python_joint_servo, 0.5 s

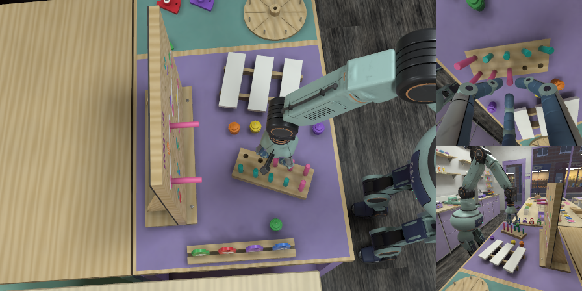R joints 10 32 108 2 34 48, 459 -85 122, 0 0 -100, 50 -87 0, 26, tips 0 -21 146, 18 10 146, -18 11 147. Torso joints 302. Base. Camera 573 342 1368, 3 -35 -94, -100 6 -6
arm.servo_j([0.177, 0.564, 1.890, 0.032, 0.588, 0.846])
arm.gripper.move(0.026)
arm.move_thumb(0.000, -0.021, 0.146)
arm.move_index(0.018, 0.010, 0.146)
arm.move_middle(-0.018, 0.011, 0.147)
torso.move(0.302)
base.move(0.000, 0.000, 0.000)

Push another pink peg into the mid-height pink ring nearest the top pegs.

arm.servo_j([0.177, 0.636, 1.886, 0.036, 0.520, 0.842])
arm.gripper.move(0.016)
arm.move_thumb(0.000, -0.015, 0.145)
arm.move_index(0.012, 0.006, 0.144)
arm.move_middle(-0.011, 0.006, 0.144)
